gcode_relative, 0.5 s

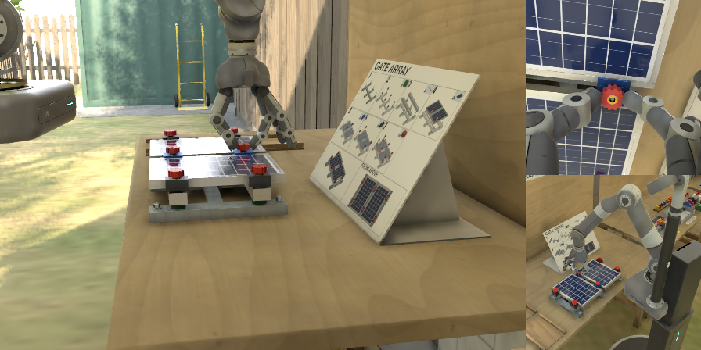R 494 213 100, 0 0 -100, 97 26 0, 22, tips 0 -25 175, 30 95 176, 0 20 178, -30 98 175. Base. Camera 555 -1069 348, -2 97 -25, 100 1 -1

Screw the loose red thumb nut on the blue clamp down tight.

G91 G1 X-0.2 Y-1.2 Z-0.1 A0.1 B0.0 C-61.2 S6.9
